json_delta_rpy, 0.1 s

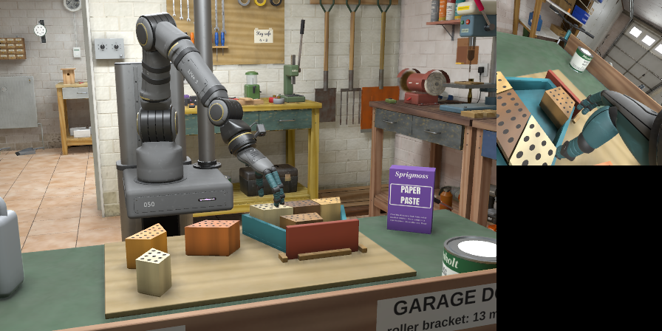R 459 205 969, -4 21 -98, 97 24 1, 68, tips 13 -1 105, 18 79 106, 4 79 105. Base. Camera 1537 -128 1286, -94 25 -21, 26 97 -1

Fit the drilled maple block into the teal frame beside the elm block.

{"arm": {"position": {"x": 12.1, "y": -20.1, "z": 0.0}, "rotation": {"roll": -0.8, "pitch": -0.4, "yaw": 3.4}}}
